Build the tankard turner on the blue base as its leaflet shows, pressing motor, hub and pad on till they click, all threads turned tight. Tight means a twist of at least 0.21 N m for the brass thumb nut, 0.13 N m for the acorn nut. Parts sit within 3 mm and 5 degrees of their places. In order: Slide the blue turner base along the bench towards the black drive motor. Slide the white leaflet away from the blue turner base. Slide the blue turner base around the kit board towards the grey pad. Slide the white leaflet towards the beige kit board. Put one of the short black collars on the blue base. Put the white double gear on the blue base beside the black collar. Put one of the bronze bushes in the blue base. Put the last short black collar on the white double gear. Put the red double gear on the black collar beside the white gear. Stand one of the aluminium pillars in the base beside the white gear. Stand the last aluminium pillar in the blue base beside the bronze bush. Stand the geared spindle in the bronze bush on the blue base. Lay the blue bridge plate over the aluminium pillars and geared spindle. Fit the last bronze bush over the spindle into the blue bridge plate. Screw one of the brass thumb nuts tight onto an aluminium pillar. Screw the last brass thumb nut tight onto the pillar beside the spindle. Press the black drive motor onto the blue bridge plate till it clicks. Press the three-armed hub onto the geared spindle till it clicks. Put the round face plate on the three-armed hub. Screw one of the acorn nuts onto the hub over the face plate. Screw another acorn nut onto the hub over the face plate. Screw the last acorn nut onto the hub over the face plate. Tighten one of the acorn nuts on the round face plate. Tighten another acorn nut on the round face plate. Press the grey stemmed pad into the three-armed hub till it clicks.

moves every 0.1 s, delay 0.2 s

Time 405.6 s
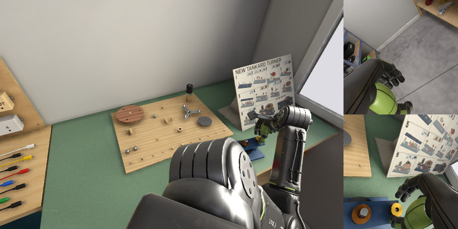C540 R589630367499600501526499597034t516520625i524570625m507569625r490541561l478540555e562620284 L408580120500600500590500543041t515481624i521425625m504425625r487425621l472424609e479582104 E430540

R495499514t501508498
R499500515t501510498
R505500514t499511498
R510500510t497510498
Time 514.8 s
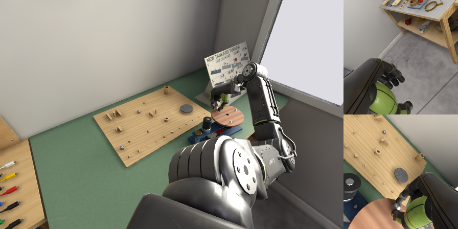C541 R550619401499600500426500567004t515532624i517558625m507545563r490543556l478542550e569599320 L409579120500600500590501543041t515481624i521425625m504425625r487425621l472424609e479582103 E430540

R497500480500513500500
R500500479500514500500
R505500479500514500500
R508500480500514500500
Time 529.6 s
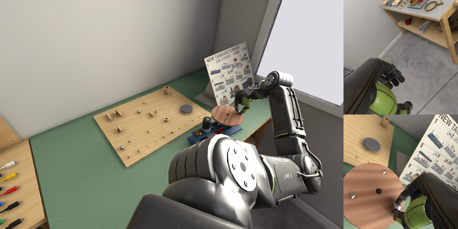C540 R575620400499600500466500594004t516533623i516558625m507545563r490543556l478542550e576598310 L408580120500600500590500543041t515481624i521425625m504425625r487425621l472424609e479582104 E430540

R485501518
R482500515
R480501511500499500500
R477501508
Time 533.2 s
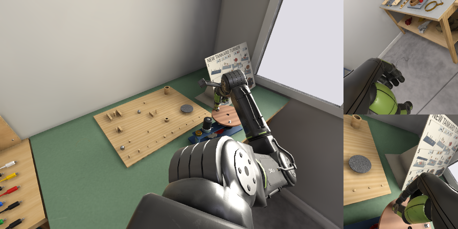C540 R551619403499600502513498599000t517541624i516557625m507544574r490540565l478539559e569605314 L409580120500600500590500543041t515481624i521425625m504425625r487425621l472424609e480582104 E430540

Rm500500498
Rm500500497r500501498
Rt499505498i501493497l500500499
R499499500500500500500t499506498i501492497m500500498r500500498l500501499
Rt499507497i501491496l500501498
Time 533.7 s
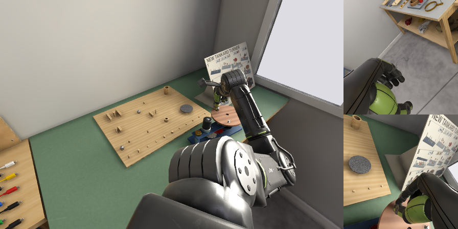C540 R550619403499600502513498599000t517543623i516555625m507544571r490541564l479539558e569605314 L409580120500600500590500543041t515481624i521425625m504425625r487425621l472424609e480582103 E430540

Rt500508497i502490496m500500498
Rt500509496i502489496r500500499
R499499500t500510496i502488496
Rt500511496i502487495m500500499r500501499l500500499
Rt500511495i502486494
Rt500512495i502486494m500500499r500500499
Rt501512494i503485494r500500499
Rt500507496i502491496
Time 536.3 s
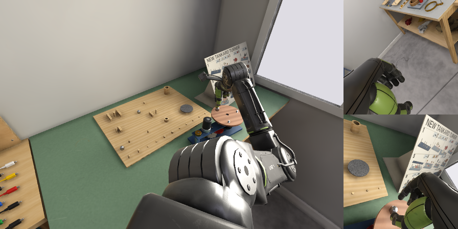C540 R550613403499600501510499600016t515526624i515570626m506544574r490540566l479539559e569602316 L409580120500600500590501543041t515481624i521425625m504425625r487425621l472424609e480582103 E430540

R503499501499486500500
R502499501499490500500
R500499500500495500500
R499499500
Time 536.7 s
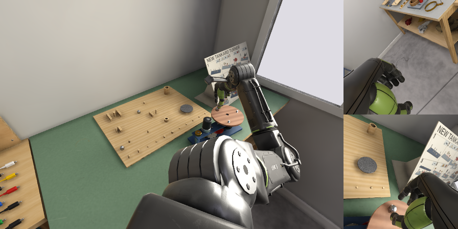C540 R552614403500600500489500599016t515526624i515570626m506544574r490540566l479539559e571601316 L409580120500600500590501543041t515481624i521425625m504425625r487425621l472424609e479582103 E430540

hold
hold
R499502500500496500500
R499505500500493500500
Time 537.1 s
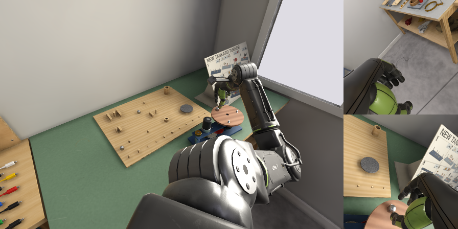C540 R552614403500600500486500599016t515526624i515570626m506544574r490540566l479539559e571601316 L409580120500600500590500543041t515481624i521425625m504425625r487425621l472424609e480582103 E430540

R500506501500492499500
R500506501500491499500
R499506500500491500500
R499506500500492500500
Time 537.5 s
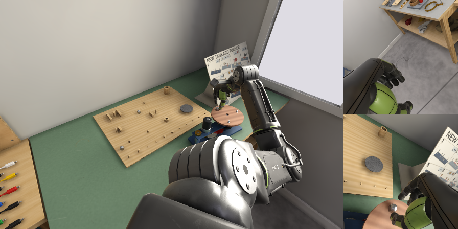C540 R552616404501600500474500597016t515526624i515570626m506544574r490540566l479539559e571601315 L409580120500600500590501543041t515481624i521425625m504425625r487425621l472424609e480582103 E430540

R499505500500491500500
R499505500500491500500
R500505501500492500500
R500505501500493500500
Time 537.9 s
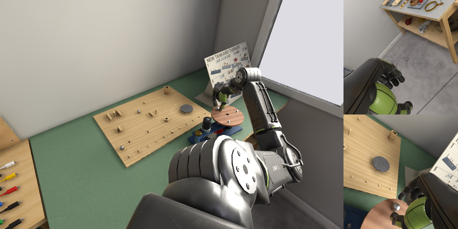C540 R552619404500600500462500592016t515526624i515570626m506544574r490540566l479539559e571601315 L409580120500600500590501543041t515481624i521425625m504425625r487425621l472424609e480582103 E430540

hold
R498500500500499500500
hold
hold
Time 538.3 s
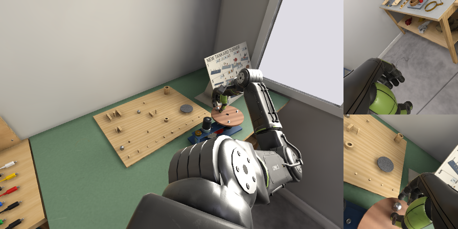C540 R552621404500600500456500590016t515526624i515570626m506544574r490540566l479539559e571601315 L408580120500600500590501543041t515481624i521425625m504425625r487425621l472424609e479582103 E430540

Rt500504500i500496500
hold
hold
Rt500503500i500496500
Rt500503500i500496500
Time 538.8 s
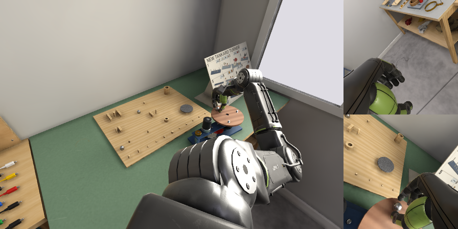C540 R552621404500600500456500590011t515529624i515567626m506544574r490540566l479539559e571601315 L409580120500600500590501543041t515481624i521425625m504425625r487425621l472424609e479582103 E430540

Ri500496500
Rt499503500i500496500
Rt499499500i500496500
Ri501495500
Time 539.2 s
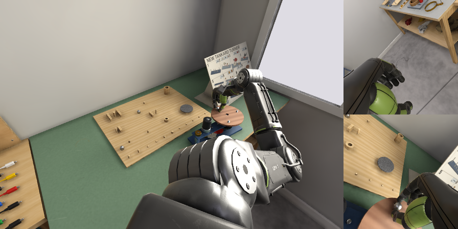C540 R552621404500600500456500590007t515531624i515563626m506544574r490540566l479539559e571601315 L408580120500600500590501543041t515481624i521425625m504425625r487425621l472424609e479582103 E430540

Rt500503499i500497499
Rt501512497i501491497m500500498r500501498l500500498
Rt502518494i502486494m500500497r500500497
Rt502518494i503485494l501500497
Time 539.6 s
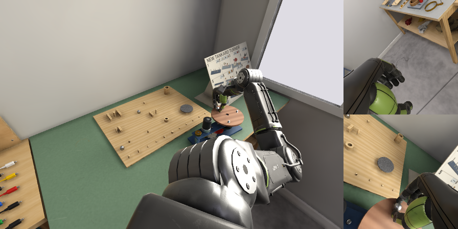C540 R552621404500600500456500590006t515531624i515560626m506544574r490540565l479539559e571601315 L409580120500600500590501543041t515481624i521425625m504425625r487425621l472424609e480582103 E430540

Ri503484494m500500497r500500497
R499499500m500500497r500500497l501501497
Rm500500497
Rm500500497r500500497l500500498
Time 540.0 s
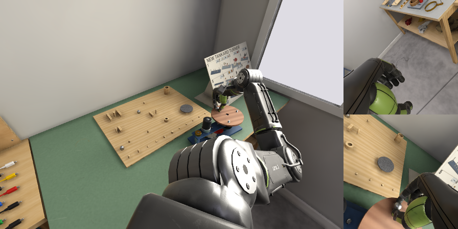C540 R552621404500600500456500590004t516533624i516560625m506544570r490540562l479539556e571601315 L408580120500600500590501543041t515481624i521425625m504425625r487425621l472424609e479582103 E430540

R499499500500501500500t501520493i503480492m500500497l500500498
R499499500500505500500t503531486i506470485m500500497r500501497
R499499500500511500500t503534484i506467483m500500497l500501498
R499499500500514500500t504534484m500500497
R499499500500514500500r499501499
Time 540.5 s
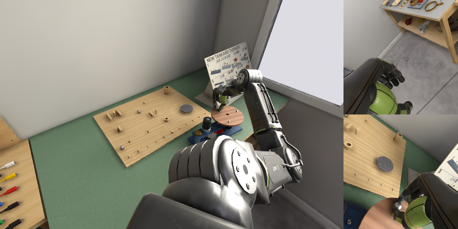C541 R552621404500600500461500592003t515533624i516559625m506544566r490541558l479540553e571602314 L408580120500600500590501543041t515481624i521425625m504425625r487425621l472424609e480582103 E430540

R499499500500513500500m500501498r499501499l500501499
R499499500500513500500
R499499500500508500500
Rt509534484r500501499
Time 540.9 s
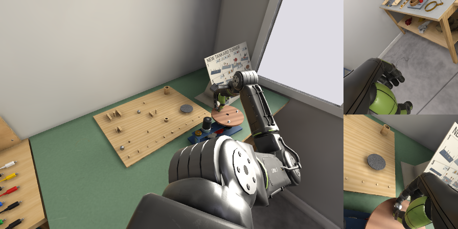C540 R552621404500600500481500598003t513534624i517559625m506545563r490542557l478541552e570603314 L409580120500600500590501543041t515481624i521425625m504425625r487425621l472424609e480582103 E430540

hold
hold
R499499500500506499500
R499499500500512499500
R499500500500514500500
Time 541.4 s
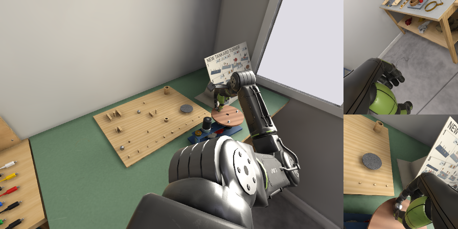C541 R552621404500600500487500599003t512534624i517559625m506545563r490542556l478541551e570604314 L409580120500600500590501543041t515481624i521425625m504425625r487425621l472424609e480582103 E430540

R499500500500513500500
R499499500500508500500t512534484
hold
hold
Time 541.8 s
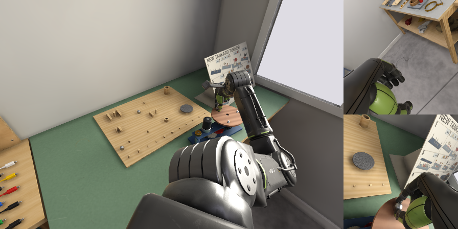C541 R552621404500600500506500600003t510534623i517559625m506545563r490542556l478541551e568605314 L409580120500600500590500543041t515481624i521425625m504425625r487425621l472424609e480582103 E430540

R499500500500505500500t514534483
R499500500500510500500
R499499499499512500500e499499502
R499499499499511500500
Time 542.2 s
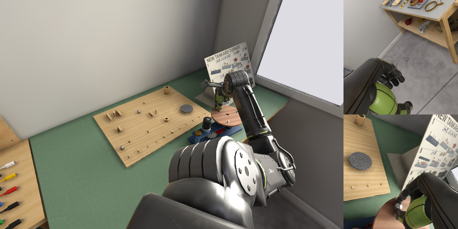C541 R552621404500600500511500599003t510534623i517559625m506545563r490542556l478541551e567605314 L409580120499600500590501543041t515481624i521425625m504425625r487425621l472424609e480582103 E430540

R500500500500507499500t515533484i506468483
hold
R499500499
hold
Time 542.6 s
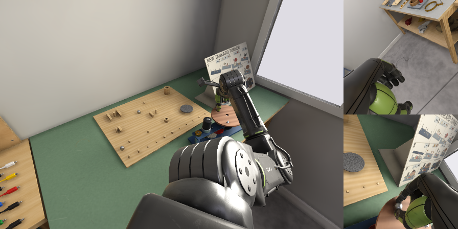C541 R552621404500600500524500597002t512535623i516559625m506545563r490542556l478541551e567605315 L409580120500600500590500543041t515481624i521425625m504425625r487425621l472424609e480582103 E430540

R499500499500499500500
R499500499500494500500
R499501499500489500500
R499501499500486500500
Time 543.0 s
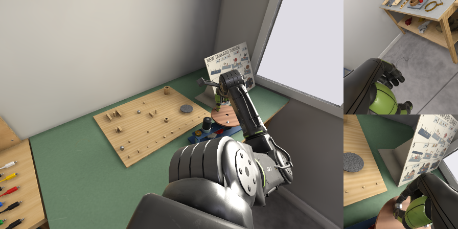C541 R552621404500600500522500598003t514535623i516559625m506545563r490542556l478541551e568605315 L409580120500600500590501543041t515481624i521425625m504425625r487425621l472424609e480582103 E430540

R499500499500486500500
R499500500500485500500
R499501500500486500500
R499500500500492500500
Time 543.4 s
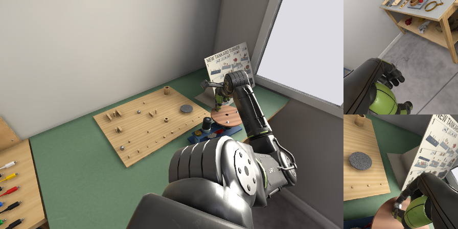C540 R552621404500600500502500600003t517535624i516559625m506545563r490542556l478541551e569604314 L409580120500600500590501543041t515481624i521425625m504425625r487425621l472424609e480582103 E430540

hold
hold
Rt505530486i506471486
Rt504523491i504478491r500501499
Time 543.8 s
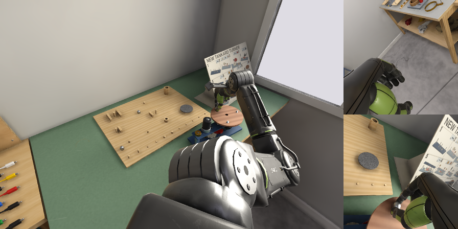C540 R552621404500600500492500600003t519535624i516559625m506545563r490542556l478541551e570603314 L408580120500600500590501543041t515481624i521425625m504425625r487425621l472424609e480582104 E430540

Rt503517493i503483493
Rt502514495i502486495
Rt501511496i501488496
Rt500510497i501489496
Rt500508498i501491497
Rt500508498
Rt500506498i501494498
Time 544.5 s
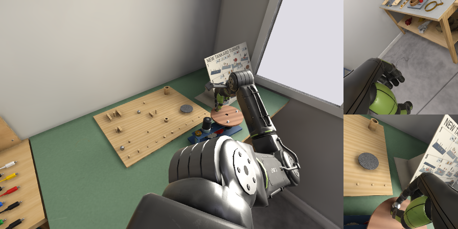C540 R552620404500600500492500600004t519533624i516560625m506545563r490543555l478541551e570603314 L409580120500600500590500543041t515481624i521425625m504425625r487425621l472424609e480582104 E430540

Rt500502499i500498499
R499501500t500499500i500501500
Rt501497500i500503500
Rt501495500i500504500
Rt498493500i499506500m500498503r500498504l500500503
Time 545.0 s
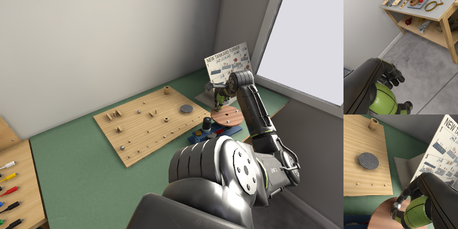C540 R552621404500600500492500600006t519532624i515562625m506545563r490543555l478541551e570603314 L409580120500600500590501543041t515481624i521425625m504425625r487425621l472424609e480582104 E430540

Rt497495500i499506500m500497505r500499503l500499503
Ri500505500m500500506r500498507l501498506
R499498500t498499500i500503500m500500504r500499504l500499503
R499492500i500501500r500500502l500500503
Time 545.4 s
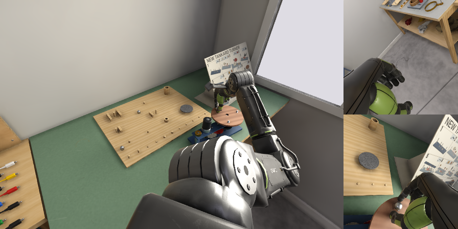C540 R552621404500600500492500600014t517526624i515568625m506543566r490542559l478541554e570604313 L409580120500600500590501543041t515481624i521425625m504425625r487425621l472424609e480582104 E430540

R499486500i500499500m500500502r500500502l500500502
R499484500i500498500m500500502
R499486500m500500502
R498491500m500500502r500500502l501500501
